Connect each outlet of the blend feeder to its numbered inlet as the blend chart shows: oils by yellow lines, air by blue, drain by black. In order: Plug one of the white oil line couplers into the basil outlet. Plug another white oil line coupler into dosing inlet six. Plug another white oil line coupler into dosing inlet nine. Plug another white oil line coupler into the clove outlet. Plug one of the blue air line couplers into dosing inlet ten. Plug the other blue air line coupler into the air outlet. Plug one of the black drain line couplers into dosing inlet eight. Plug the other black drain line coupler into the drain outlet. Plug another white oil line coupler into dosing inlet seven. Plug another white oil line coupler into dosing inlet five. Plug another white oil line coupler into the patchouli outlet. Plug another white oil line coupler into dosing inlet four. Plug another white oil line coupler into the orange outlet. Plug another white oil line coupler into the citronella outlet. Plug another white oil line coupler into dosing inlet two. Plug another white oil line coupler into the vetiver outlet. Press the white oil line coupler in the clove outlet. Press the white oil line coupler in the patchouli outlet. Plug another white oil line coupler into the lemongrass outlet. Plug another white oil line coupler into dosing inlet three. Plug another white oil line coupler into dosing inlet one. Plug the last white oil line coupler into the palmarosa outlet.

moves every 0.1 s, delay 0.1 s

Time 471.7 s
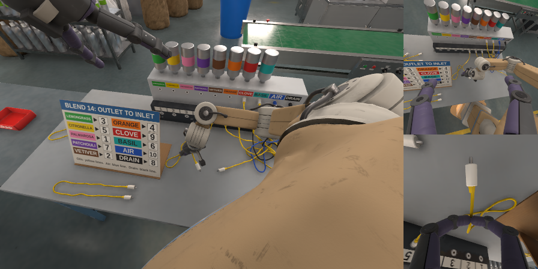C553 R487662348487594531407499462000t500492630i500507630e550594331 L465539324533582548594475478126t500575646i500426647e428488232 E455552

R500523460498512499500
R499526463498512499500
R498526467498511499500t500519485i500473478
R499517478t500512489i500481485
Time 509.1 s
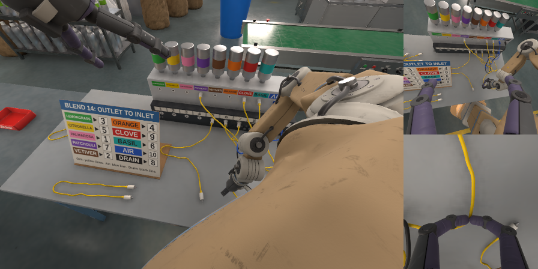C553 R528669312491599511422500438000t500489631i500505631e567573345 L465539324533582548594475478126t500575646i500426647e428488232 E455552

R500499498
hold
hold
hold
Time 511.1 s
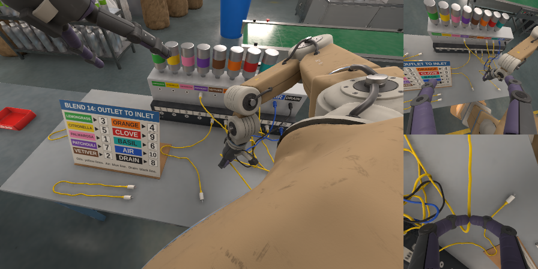C553 R524646328496600505426500432000t500489631i500506631e568555351 L465539324533581548594475478126t500575646i500426647e428488232 E455552

hold
hold
hold
R486502497499503500500
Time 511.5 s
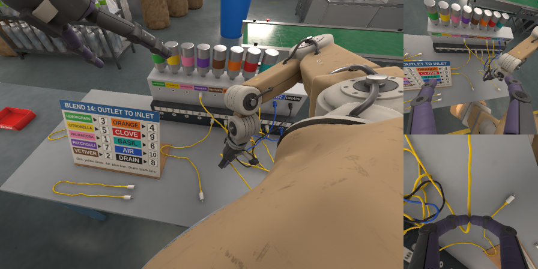C553 R524645328496600505426500432000t500489631i500506632e568555351 L465539324533582548594475478126t500575646i500426647e428488232 E455552

R472506495499505499500e464507508
R465508494498506499500
R465507495499506499500
R466507494499506499500e460504502
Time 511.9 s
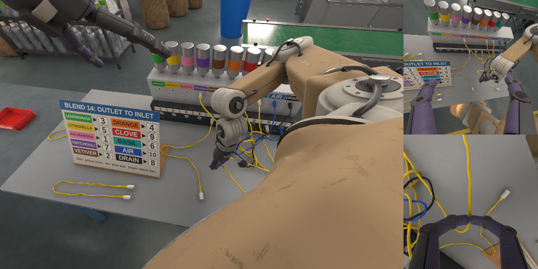C553 R515648327497600504423500436000t500490631i500506632e556557353 L465539324533582548594475478126t500575646i500426647e428488232 E455552

R468507494499505500500e461501499
R467507494500504500500
R466507494500504500500
R466508494500504500500t500504497i500494496
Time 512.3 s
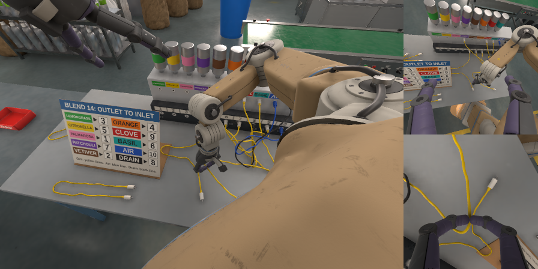C553 R502652325498600503418500442000t500490631i500506632e540559353 L465539324533582548594475478126t500575646i500426647e428488232 E455552

R469507494i500495497
R481504496500501501500i500494496
R494500498i500493496
Ri500495497
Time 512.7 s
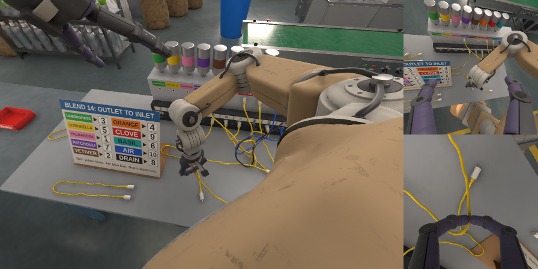C553 R490655324499600502416500446000t500490631i500506632e529562350 L466539324533582548594475478126t500575646i500426647e429488232 E455552

hold
hold
hold
hold
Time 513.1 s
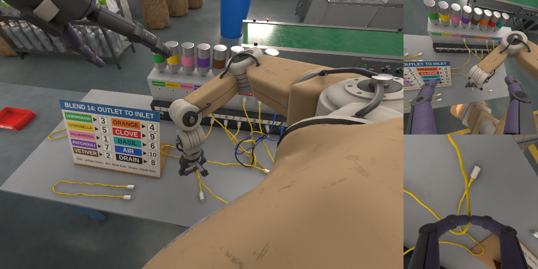C553 R489655324498600502416499446000t500490631i500506632e529562350 L466539324533582548594475478126t500575646i500426647e428488232 E455552

R500498497
hold
hold
hold
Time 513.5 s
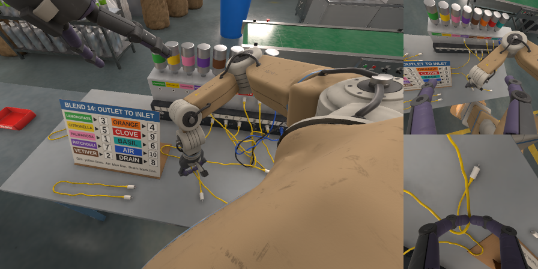C553 R489655323498600502416499446000t500490631i500506632e529562350 L466539324533581548594475478126t500575646i500426647e428488232 E455552

R490501491502494501500
R479504484504488502500
R475505480505486503500
R474505479505485504500
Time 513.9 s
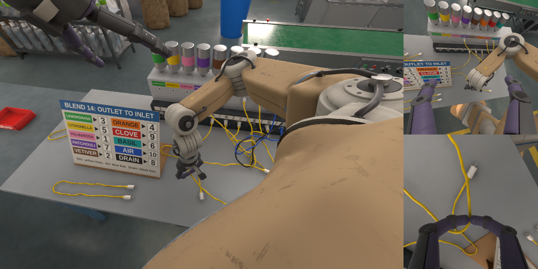C553 R485656321496600504421500439000t500490631i500506632e524564348 L466539324533582548594475478126t500575646i500426647e428488232 E455552

R475505481504485503500
R475505481503485503500
R474505481502485502500e476502485
R474504482501485501500e477500485
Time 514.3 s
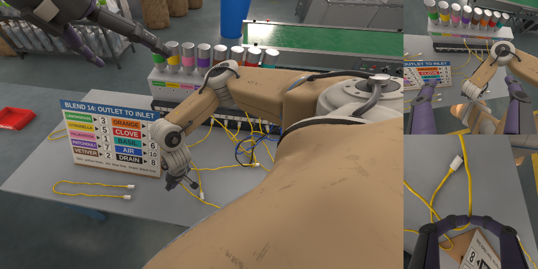C553 R474659313490599508436500423000t500490631i500506632e514567342 L466539324533582548594475478126t500575646i500426647e429488232 E455552

R473503483500485500500i500494497e479500485
R474504483500485500500e480501484
R474504483500486501500t500504498e480501483
R475503484500486501500
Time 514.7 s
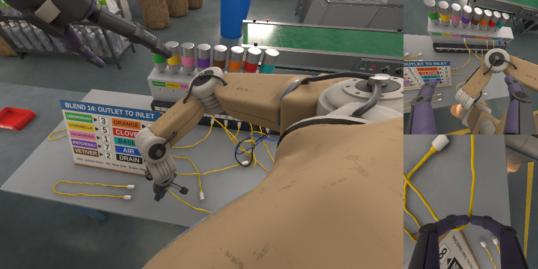C553 R463662306489599507454501411000t500490631i500506632e504567335 L466539324533582548594475478126t500575646i500426647e429488232 E455552

R484501489500491501500t500505497i500493496
Rt500504497i500494496
R500499498i500495497
R501499499500500500500
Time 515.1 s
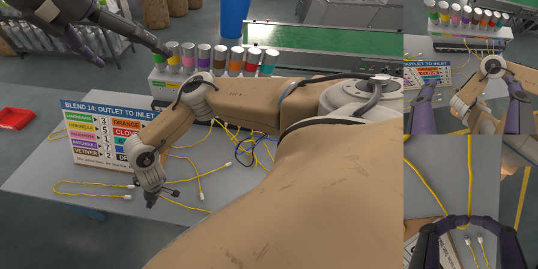C553 R457663302487599505466500406000t500490631i500506632e500568331 L466539324533581548594475478126t500575646i500426647e429488232 E455552

Rt500504498
R500498499
hold
R501501499
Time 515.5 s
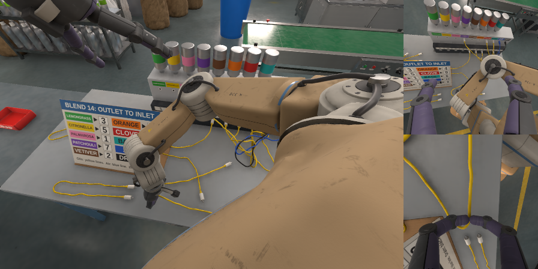C553 R456663302487599505466500406000t500490631i500506632e499568331 L466539324533581548594475478126t500575646i500426647e429488232 E455552

R505513498500502500500
R510525498500504500500
R510532498500505500500
R508532498500504500500t500504497i500494496
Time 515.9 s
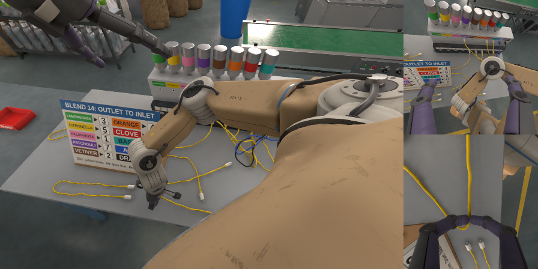C553 R458669302488599505464500407000t500490631i500506632e501571330 L466539324533581548594475478126t500575646i500426647e429488232 E455552

R505520498t500505497i500493496
R503506499501501501500i500492495
R501499499i500493495
Rt500504498i500494496
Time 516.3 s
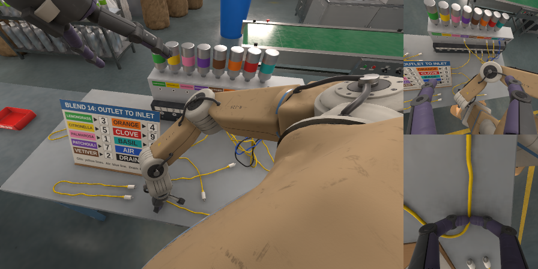C553 R460678302488599506460500408000t500490631i500506632e502577327 L466539324533581548594475478126t500575646i500426647e429488232 E455552

Rt500503498i500495497
R500499498t500500499i500499498
R500499498499500500500t500493499i500508499
R500494498t500489500i500514499
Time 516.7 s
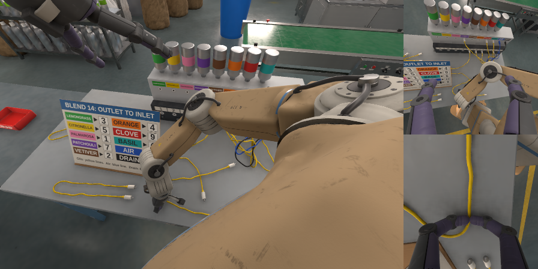C553 R460678301487599506460501408000t500490630i500506632e502577327 L466539324533581548594475478126t500575646i500426647e429488232 E455552

R500486499t500490501i500514500
R500472499t500494500
R502460501e497477514
R511453508
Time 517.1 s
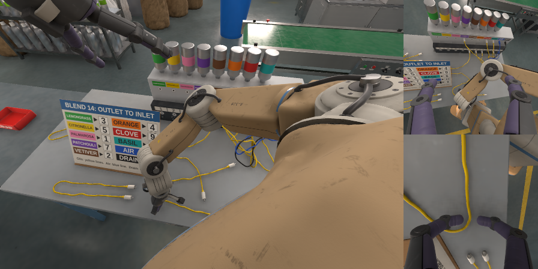C553 R460672301487599505460499408023t500479631i500519631e503574329 L466539324533581548594475478126t500575646i500426647e429488232 E455552

R520455513
R516470510
R507488504
hold
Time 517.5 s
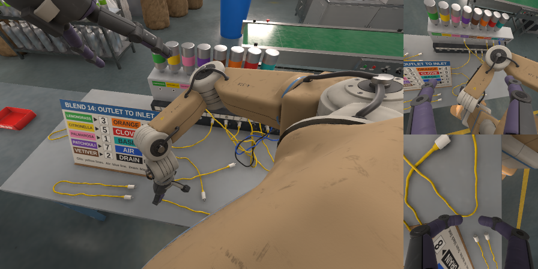C553 R466656305487599505460499408026t500478630i500521631e506564338 L466539324533581548594475478126t500575646i500426647e428488232 E455552

hold
hold
B504503500
R501498499 B511508500
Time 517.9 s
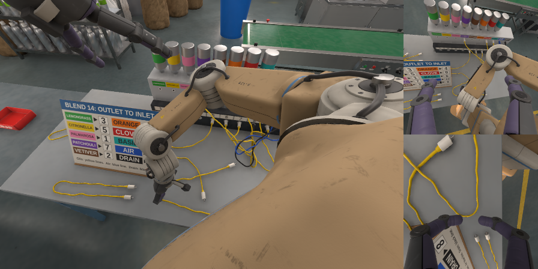C553 R466655305487599505460500408026t500478630i500521631e506564338 L466539324533581548594475478126t500575646i500426647e429488232 E455552

B520514500
B527519500
B532523500
B537527500
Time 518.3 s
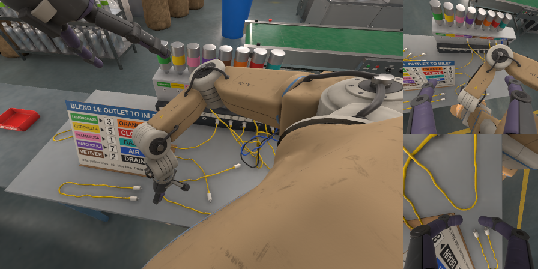C553 R465655306487599505460500408026t500478630i500521631e504564338 L465539324533582548594475478126t500575646i500426647e427488232 E455552

B540529500
B540529500
B539528501
B537526501
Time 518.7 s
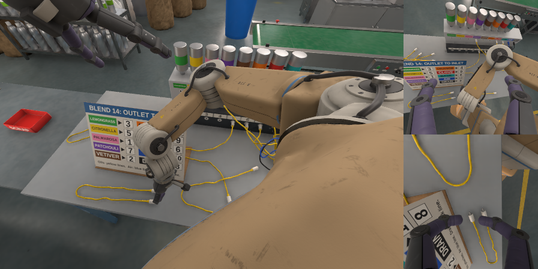C553 R466655306487599505460500408026t500478630i500521631e506564338 L466539324533581548594475478126t500575646i500426647e429488232 E455552

B533523500
B527519500
B519513500
B510507500
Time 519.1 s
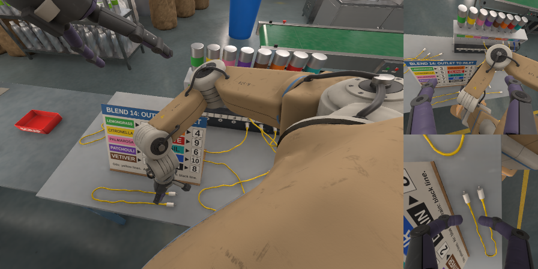C553 R467655305488599505460500408026t500478630i500521631e507564338 L466539324533581548594475478126t500575646i500426647e430488232 E455552

hold
hold
hold
hold
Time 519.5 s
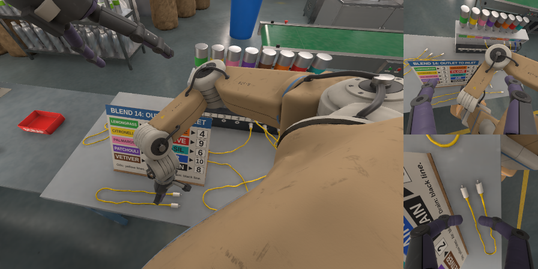C553 R466655305487599505460500408026t500478630i500521631e506564338 L466539323533581548594475478126t500575646i500426647e429487232 E455552

hold
hold
hold
hold
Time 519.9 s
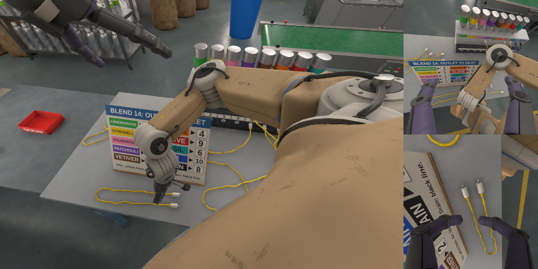C553 R466655306487599505460500408026t500478630i500521631e506564338 L466539324533582548594475478126t500575646i500426647e429488232 E455552

R526498500
R550498501
R561499502
R564499502
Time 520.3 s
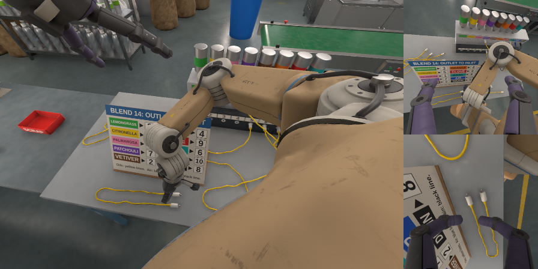C553 R476655306487599505460500408026t500478630i500521631e512565342 L466539324533581548594475478126t500575646i500426647e429488232 E455552

R563499501
R561499502
R559499508e562496513
R556498516e577489510
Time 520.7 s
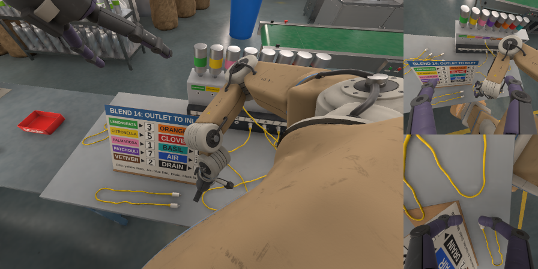C553 R502655307487599505460499408026t500478630i500521631e532567349 L466539324533581548594475478126t500575646i500426647e428488232 E455552

R551498525500503500500e589481503 L500499498
R544499530500508500500
R535499530501518501500
R528498524501526502500
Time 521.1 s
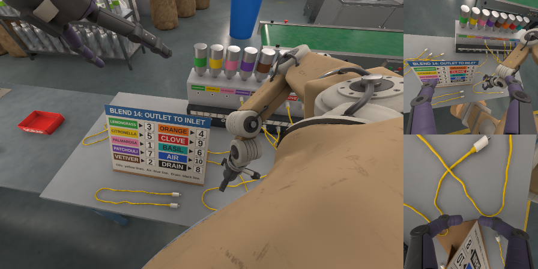C553 R523655317488599506455500411026t500478630i500521631e565560351 L465539324533581548594475478126t500575646i500426647e428488232 E455552

R524498521502530502500
R523498520502532502500
R523499520502532502500 L500499498
R524499519502532502500
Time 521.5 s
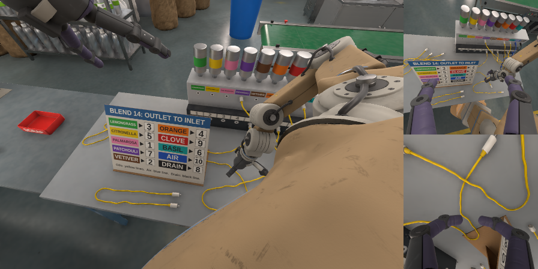C553 R534655328489599513423500436026t500478630i500521631e581554346 L465539324533581548594475478126t500575646i500426647e427488232 E455552

R526499517503532501500
R526499513503531501500
R526500507503531500500
R529501502503531500500
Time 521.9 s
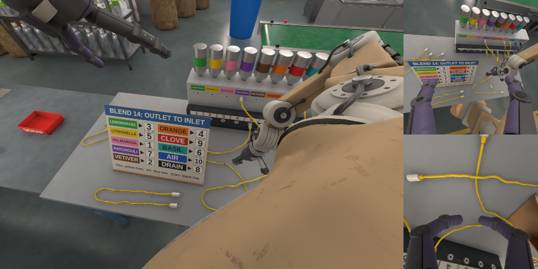C553 R545655335495598520403499477026t500478630i500521631e589550342 L465539324533582548594475478126t500575646i500426647e427488232 E455552

R530502498503531500500
R531502496502531500500
R532503494502532499500
R531503494502532499500
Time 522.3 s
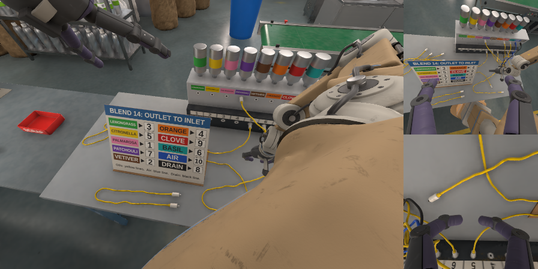C553 R557656336505597523403499523026t500478630i500521631e592548339 L465539324533581548594475478126t500575646i500426647e427488232 E455552

R531503494502531498500
R531502495502531498500
R530504495502532498500
R527507495502532498500
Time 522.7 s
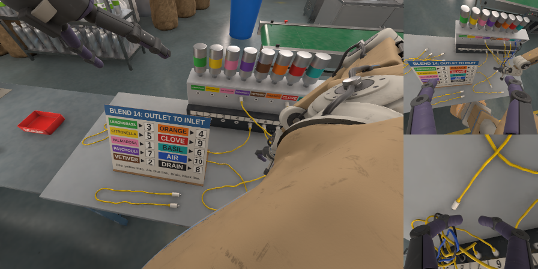C553 R571658334517596521423500563026t500478630i500521631e594548338 L465539324533582548594475478126t500575646i500426647e427488232 E455552

R521514496501529498500
R516519497501526498500
R508514498501516499500
hold
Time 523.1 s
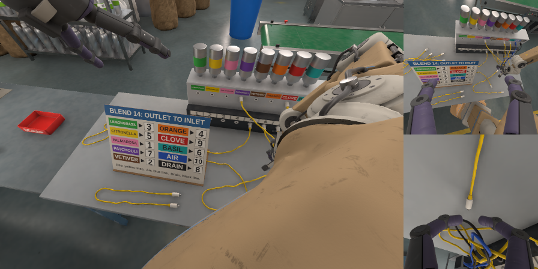C553 R580664333527595514456500590026t500478630i500521631e591551339 L465539324533581548594475478126t500575646i500426647e427488232 E455552

hold
hold
R499515499500500499500e487512507
R499530499499501499500e477522511
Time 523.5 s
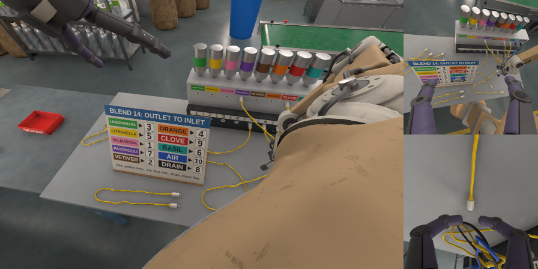C553 R581666333528595513461499592026t500478630i500521631e591552340 L465539324533581548594475478126t500575646i500426647e427488232 E455552

R499528500
R500517499
R500508498
R500503498
